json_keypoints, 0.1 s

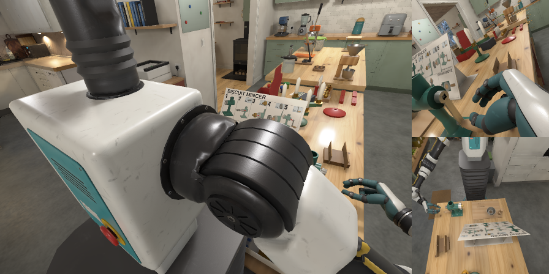R 459 -362 961, 10 93 -36, 99 -4 16, 16, tips 15 31 125, 24 62 126, 6 62 125, -10 40 66, -21 39 59. Base. Camera -132 -232 1492, 66 50 -56, 56 -83 -8
{"arm": {"points": [447.2, -474.0, 1003.7, 441.1, -361.7, 958.2, 476.2, -363.2, 963.8], "thumb": [15.4, 31.4, 124.7], "index": [23.7, 61.8, 125.5], "middle": [6.1, 62.1, 125.3], "ring": [-10.1, 40.3, 66.1], "little": [-21.4, 39.0, 59.2]}, "base": [0.0, 0.0, 0.000]}

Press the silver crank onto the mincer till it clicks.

{"arm": {"points": [454.3, -471.2, 1003.7, 447.4, -354.3, 974.2, 474.0, -355.2, 976.8], "thumb": [15.4, 36.4, 124.7], "index": [23.7, 56.8, 125.5], "middle": [6.1, 57.1, 125.3], "ring": [-10.1, 40.4, 66.0], "little": [-21.1, 39.0, 59.2]}, "base": [0.0, -0.1, 0.000]}
